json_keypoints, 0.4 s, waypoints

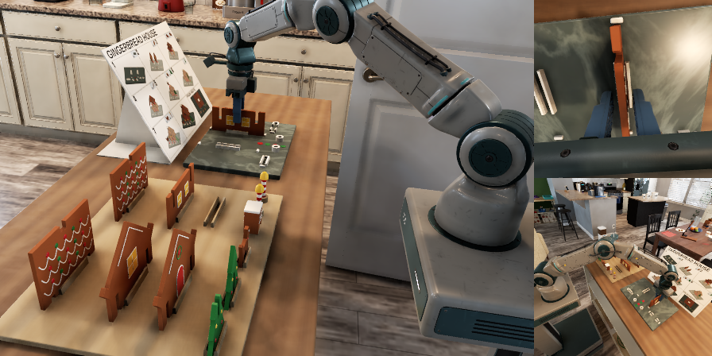R 600 -404 63, 0 0 -100, -2 -100 0, 21. Base. Camera 363 773 513, 11 -88 -47, -99 -15 6
{"arm": {"points": [599.5, -403.8, 182.7, 600.3, -383.5, 62.6, 599.3, -424.8, 62.8]}, "base": [0.0, 0.0, 0.000]}

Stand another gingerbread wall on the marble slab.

{"arm": {"points": [599.9, -396.8, 228.6, 601.3, -376.6, 108.6, 599.2, -417.9, 108.7]}}
